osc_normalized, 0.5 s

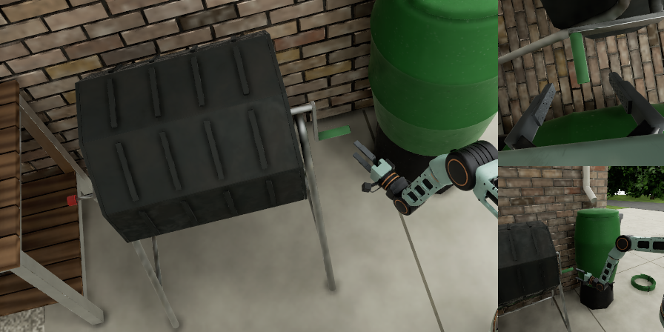R 747 -256 628, 95 -30 8, -6 6 100, 80. Camera 285 617 2355, 37 -33 -87, -82 -55 -15

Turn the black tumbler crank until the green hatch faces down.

done
